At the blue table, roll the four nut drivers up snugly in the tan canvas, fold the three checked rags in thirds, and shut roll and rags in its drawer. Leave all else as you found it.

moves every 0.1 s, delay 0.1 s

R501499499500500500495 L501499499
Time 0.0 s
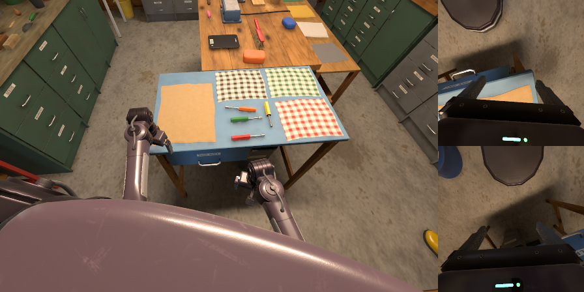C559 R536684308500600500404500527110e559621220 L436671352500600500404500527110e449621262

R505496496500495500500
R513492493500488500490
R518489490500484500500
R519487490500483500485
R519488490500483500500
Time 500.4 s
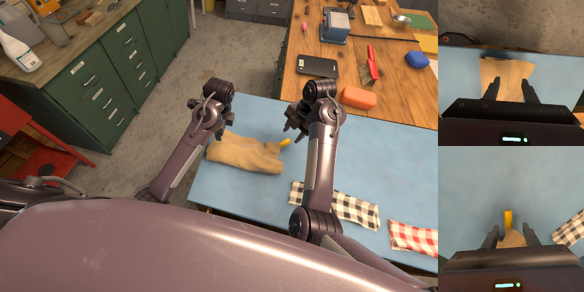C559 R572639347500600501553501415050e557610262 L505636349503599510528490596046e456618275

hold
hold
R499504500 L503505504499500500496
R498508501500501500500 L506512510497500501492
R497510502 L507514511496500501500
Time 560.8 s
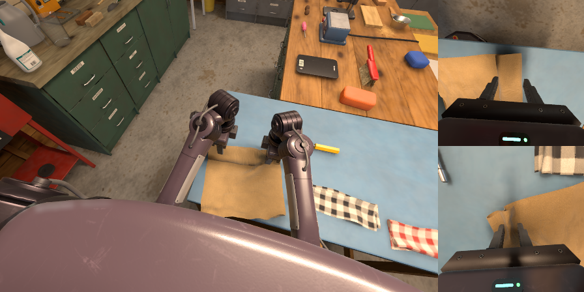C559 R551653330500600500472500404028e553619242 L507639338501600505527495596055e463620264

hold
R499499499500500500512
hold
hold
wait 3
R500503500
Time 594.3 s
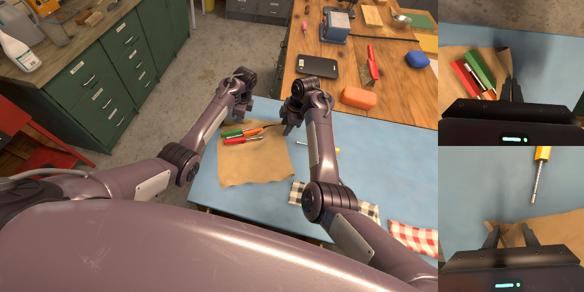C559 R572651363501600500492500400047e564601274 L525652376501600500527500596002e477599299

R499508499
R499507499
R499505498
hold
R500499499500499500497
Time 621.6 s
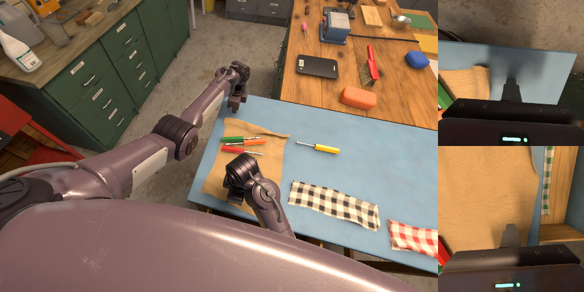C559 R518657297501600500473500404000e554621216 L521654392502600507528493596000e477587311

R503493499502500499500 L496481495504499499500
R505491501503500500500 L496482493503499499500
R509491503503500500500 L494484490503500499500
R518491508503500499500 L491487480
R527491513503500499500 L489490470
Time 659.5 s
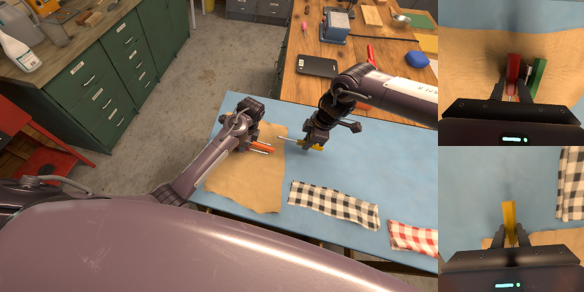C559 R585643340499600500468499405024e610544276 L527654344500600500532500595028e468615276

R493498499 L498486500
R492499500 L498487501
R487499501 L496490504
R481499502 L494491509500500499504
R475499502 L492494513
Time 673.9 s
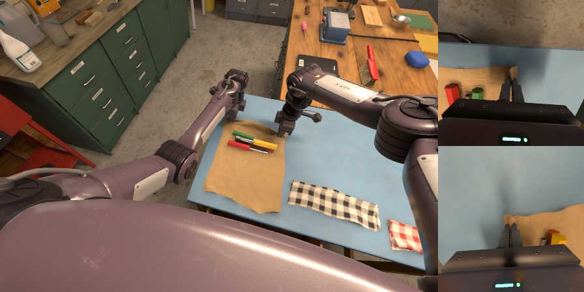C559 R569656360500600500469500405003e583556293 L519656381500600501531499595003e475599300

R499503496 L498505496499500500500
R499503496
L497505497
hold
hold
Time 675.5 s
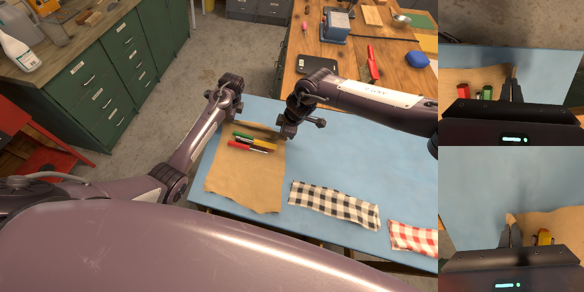C559 R568649356505598518470519407003e600550285 L517649376506598518531481593003e467610288

R497492492508500497500 L497492492508499498500
R497493491508500497500 L496493491508500497500
R497494490508500498500 L496494490508500497500
R497494490508500498500 L497495490508500497500
R498494489508500497500 L497495491509500498500
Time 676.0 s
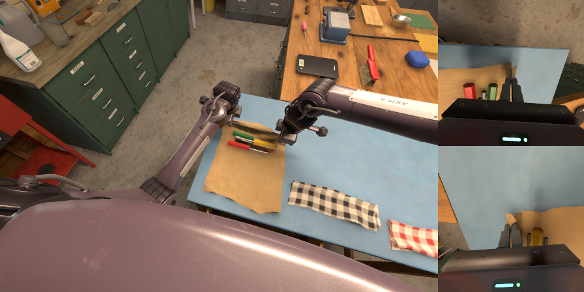C559 R567645351510594533471535411003e607548280 L515645372511594533529465589003e460616280

R497496489508500497500 L497496490508500498500
R497497490508500498500 L496497489508500497500
R497497490508500498500 L496497490508500497500
R497498489508500497500e503500497 L496498490508500498500
R497499488508500497500e502499498 L497499489508500498500
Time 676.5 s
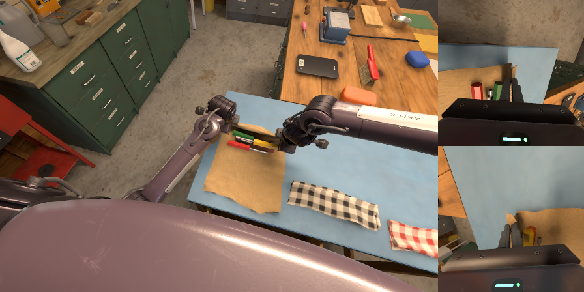C559 R566643346515587548473550418003e611548276 L514643367516587547527450583003e449619273

R497498490507500498500 L497498490507500497500
R498498493504500499500 L498499494504500498500
R499499497
L500500499
hold
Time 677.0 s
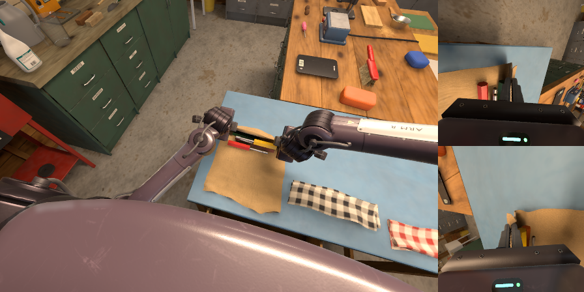C559 R565642343517581556475559423003e613548275 L513643363519581555525442577003e441619270

L499499499
hold
hold
hold
R499500496503500499500 L498500496503500500500
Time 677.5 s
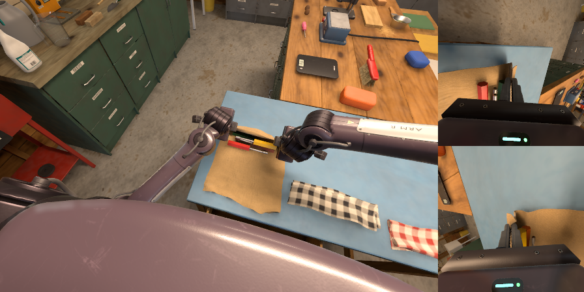C559 R564643343517581556475558423003e613548275 L513643363519581555525442578003e441619270

R498500492505500498500 L498500492506500499500
R497500490505500498500 L497499491506500498500
R497499490506500498500 L496500491506500498500
R498500491506501498500 L497501491506500498500
R497501491506501498500 L498501491505500498500
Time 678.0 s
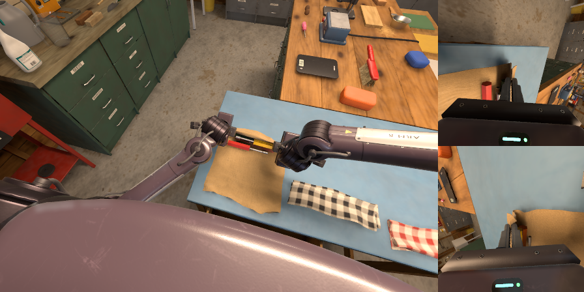C559 R564643339519576562477565428003e613549274 L512643360520576562524435572003e432617270

R497501491505500499500 L498501491505500498500
R497501491504500499500 L498501491505500499500e488495500
R498501491505500498500 L497501491505500499500
R497502490505500498500 L497502491505500499500
R497502491504500499500 L497503491505500499500
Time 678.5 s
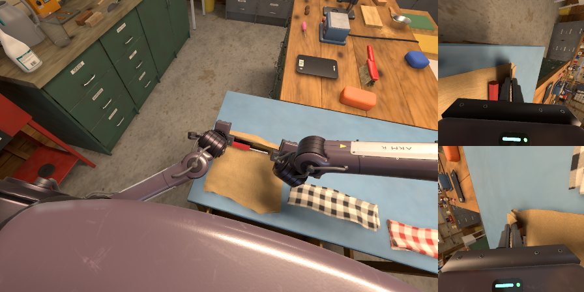C559 R562644335522569569479572435003e613552274 L511644355523569569521428566003e423615270

R498502492504500499500 L498502491504500498500
R499500494
hold
hold
hold
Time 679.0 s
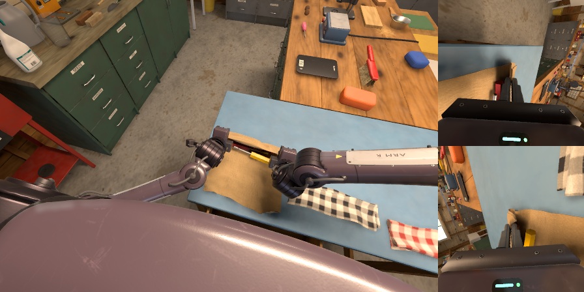C559 R561645332523565573480576439003e612552275 L510645352524565572520424562003e420613270

L499499499
hold
R500500500
hold
hold
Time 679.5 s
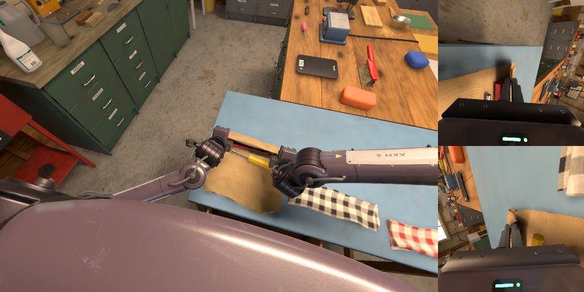C559 R562645332523565573480576438003e612552275 L510645352524565572520424562003e419613270

hold
R501497505497500501500 L502498505497499501500
R503496512493500502500 L504496512493499503500
R505496515491500503500 L504496515491500503500
R505497514490500503500 L504497514491500503500
R504498513490500503500e497494503 L503498513490500503500
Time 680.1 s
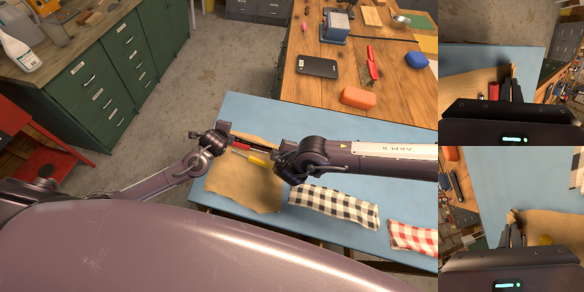C559 R563644337521572566478570432003e614552273 L511644357521572566522431569003e426616270

R503499513490500503500 L503499513490500503500
R503499514489500503500 L503500513489500503500
R503500513489500503500 L503500514489500504500
R503500514489500504500 L504500514489500504500
R504501514489500504500 L503501513489500504500
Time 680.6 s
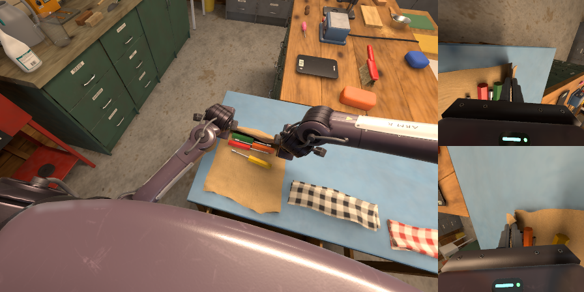C559 R565644344517584552474555420003e612549276 L513644364517584552525446580003e445619272

R504503513489500503500 L503503512489500504500
R503505512488500503500 L503505512489500503500
R502506511488500504500 L502506512488500503500
R502507511488500504500 L502507512488500504500
R503509510488500503500 L503508511489500504500
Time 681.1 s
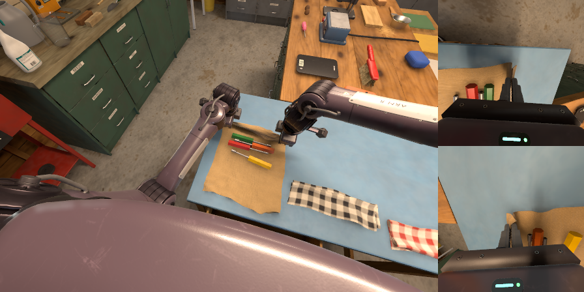C559 R567647352509595530471531410003e606550281 L515647372510595529529469590003e461615282

R503510510489500503500 L502509510489500504500
R502510508489500504500 L501510508488500504500
R501512506489500504500 L501512506488500504500
R501513505490500503500 L501513505491500503500
R501512504492500502500 L500512503493500502500
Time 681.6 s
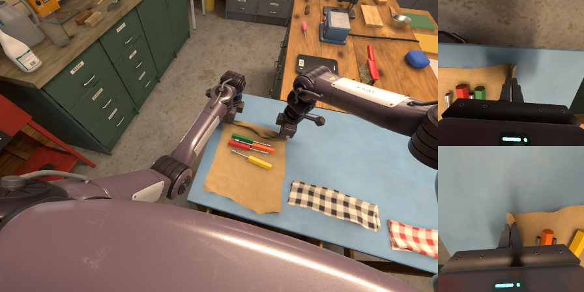C559 R569653357502600507469508405003e593554288 L517653377502600506531493595003e472605294

R500507501 L499507501496500501500
hold
hold
hold
hold
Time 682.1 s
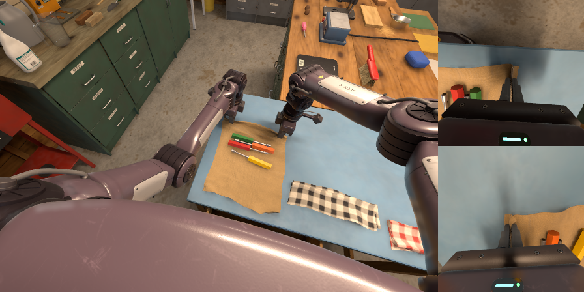C559 R569656359499600501469500405003e585557292 L518656379500600500531500595003e474601299

hold
R500501498499500500504
hold
R500501498500500500508
hold
hold
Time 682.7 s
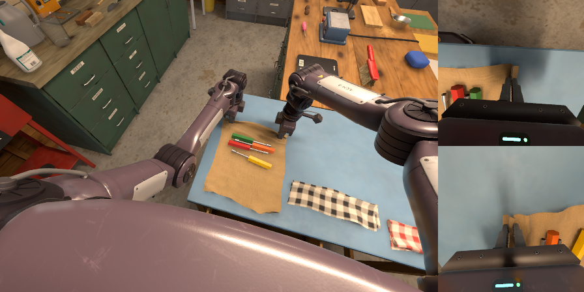C559 R569656359499600500469499405011e584557292 L518656379500600500531500595003e474601299

hold
hold
hold
R500500498
hold
hold
R500501498
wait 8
R500500498
hold
R500501499
hold
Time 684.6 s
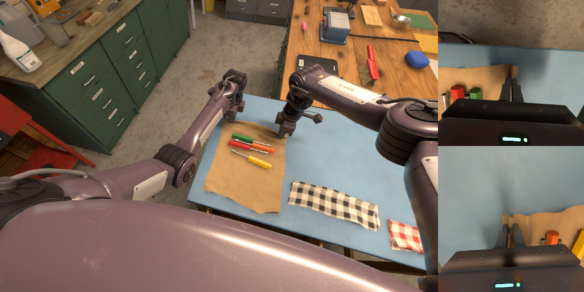C559 R569656359499600500469500405011e584557292 L518656379500600500531500595003e474601299

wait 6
R500500498
hold
R500501498
hold
hold
hold
hold
hold
R500500498
hold
hold
hold
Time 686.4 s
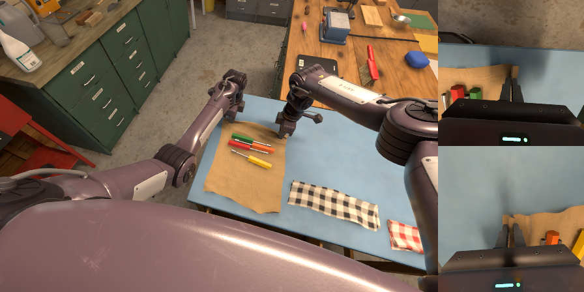C559 R569656359499600500469500405011e584557292 L518656379500600500531500595003e474601299

R499501498
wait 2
R500500498500500500497
R500500498500500500494
R499501499500500500497
R499501499500500499494
R499500498500500499505
R499500498500500500500
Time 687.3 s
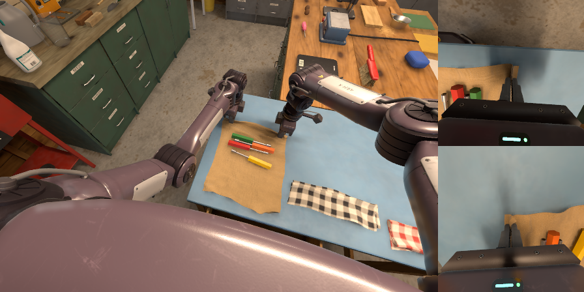C559 R569656359500600500469500405006e584557292 L518656379500600500531500595003e474601299

R500501498
R500501498500500500511
R500501499
R500500501500500500507
R500501502
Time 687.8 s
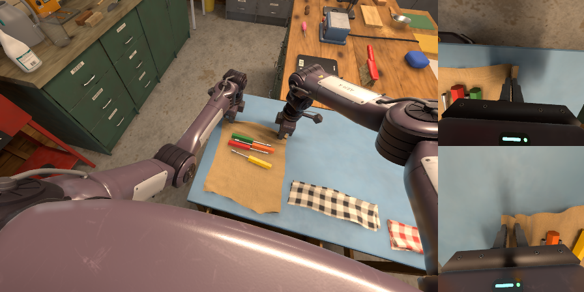C559 R569656359500600500469500405017e584557292 L518656379500600500531500595003e474601299

R500501502500500500506
R500501502
R500500502500500500507
R500501502
R501501502500500500507
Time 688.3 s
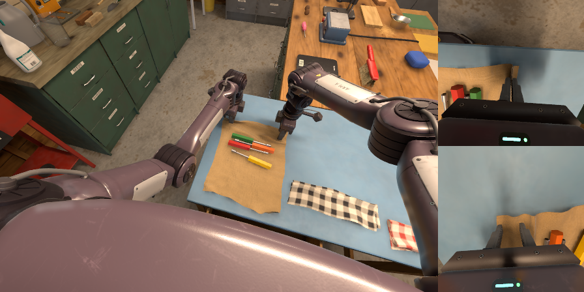C559 R570656361500600500469500405037e581558293 L518656379500600500531500595003e474601299

R501501502
R501501502
R500501502
R500501502
R500500501
